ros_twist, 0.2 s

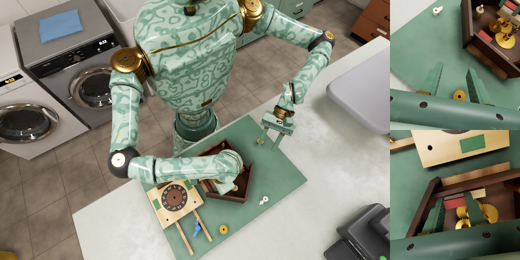R 477 -180 64, -9 -14 -99, -100 2 9, 34. L 472 69 97, 32 -56 -76, -86 -50 1, 42. Base. Camera 616 -284 808, -43 19 -88, 52 85 -7

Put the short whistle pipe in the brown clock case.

right_twist: {linear: {x: 0.002, y: 0.002, z: 0.000}, angular: {x: 0.12, y: -0.06, z: 0.00}}
right_gripper: {position: 0.000}
left_twist: {linear: {x: 0.000, y: 0.000, z: 0.000}, angular: {x: 0.00, y: 0.00, z: 0.00}}
left_gripper: {position: 0.042}
cmd_vel: {linear: {x: 0.000, y: 0.000}, angular: {z: 0.00}}
